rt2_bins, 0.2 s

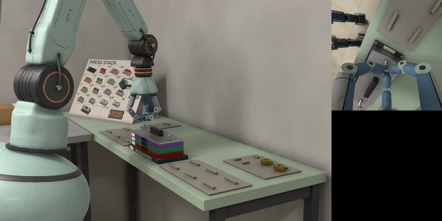R 343 -11 95, 0 1 -100, 92 -39 0, 10, tips 0 -13 132, 11 6 132, -12 7 132. Base. Camera -693 -953 374, 76 62 -17, 63 -78 -2

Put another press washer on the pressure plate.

0 128 128 124 128 128 128 255 128 128 128 128 128 128 128 128 128 128 128 128
